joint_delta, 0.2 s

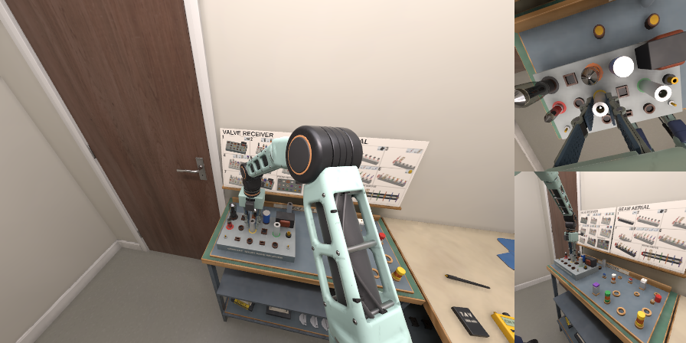R joints -19 41 14 90 -12 50 38, 509 265 101, 0 0 -100, -1 -100 0, 26. Torso joints 377. Base. Camera 7 151 713, 82 15 -55, 18 -98 0

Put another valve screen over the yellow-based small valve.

R500499501499501503498490 B500500500
